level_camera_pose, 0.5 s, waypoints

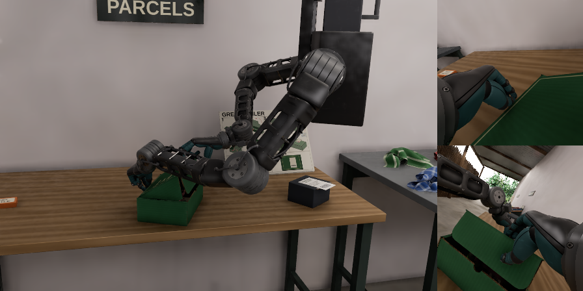R -91 441 1418, -51 84 -20, -85 -53 -7, 47, tips 15 16 125, 24 77 125, 6 77 125, -10 40 66. L -245 532 1439, 16 92 37, 80 10 -59, 0, tips 15 -43 123, 24 -51 126, 6 -50 125, -10 -41 60. Base. Camera 597, 1 25 97, 100 -3 0
R477610605449584480415447493047t500500500i500500500m500500500r500500500 L439633610516592537580510441000t500500500i500500500m500500500r500500500 B500500500

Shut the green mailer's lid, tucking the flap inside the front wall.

R476617605445581482418443492044t499502499 Lt499498500i500502500
